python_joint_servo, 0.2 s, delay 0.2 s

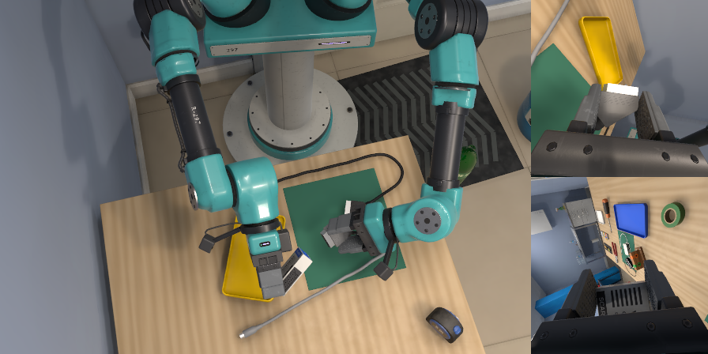R joints -9 51 54 145 -20 105, 908 -78 259, 86 12 -50, -49 -12 -87, 60. L joints 2 56 66 -134 -69 -53, 792 63 156, -2 -89 -46, -48 -40 78, 46. Camera 1165 -47 1358, -39 -3 -92, 5 100 -5
right.servo_j([-0.165, 0.884, 0.938, 2.524, -0.358, 1.825])
right.gripper.move(0.060)
left.servo_j([0.037, 0.974, 1.147, -2.339, -1.213, -0.916])
left.gripper.move(0.046)

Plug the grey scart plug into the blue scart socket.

right.servo_j([-0.165, 0.883, 0.939, 2.524, -0.357, 1.825])
right.gripper.move(0.050)
left.servo_j([0.030, 0.996, 1.082, -2.211, -1.323, -0.652])
left.gripper.move(0.036)
